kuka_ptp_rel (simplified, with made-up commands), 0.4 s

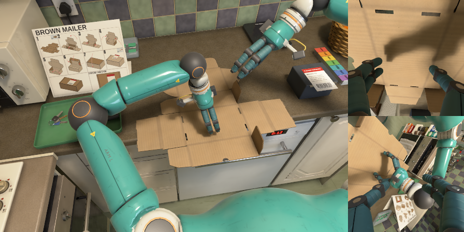R joints 152 72 -97 93 -18 74 99, 432 -43 1196, -20 69 -69, -57 49 66, 66, tips 0 -42 146, 12 41 147, -12 41 147. L joints 121 57 -71 106 -69 82 78, 454 26 986, -3 -26 -97, 100 1 -4, 95, tips 0 57 145, 12 -56 147, -12 -56 147. Torso joints 391. Base. Camera -15 184 1617, 62 -5 -79, -14 -99 -5

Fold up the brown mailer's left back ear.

R: PTP_REL {A1 -0.25, A2 -1.45, A3 0.21, A4 -0.41, A5 -0.95, A6 -0.06, A7 -1.23}
R: GRIP(76.9)
R: SET_thumb({thumb_x 0.0, thumb_y -7.7, thumb_z 0.1})
R: SET_index({index_x 0.0, index_y 8.4, index_z 0.0})
R: SET_middle({middle_x 0.0, middle_y 9.1, middle_z 0.1})
L: PTP_REL {A1 -0.19, A2 1.43, A3 0.87, A4 -0.48, A5 2.08, A6 0.23, A7 1.09}
L: GRIP(83.7)
L: SET_thumb({thumb_x 0.0, thumb_y -10.3, thumb_z 0.0})
L: SET_index({index_x 0.0, index_y 7.9, index_z -0.3})
L: SET_middle({middle_x 0.0, middle_y 8.3, middle_z 0.0})
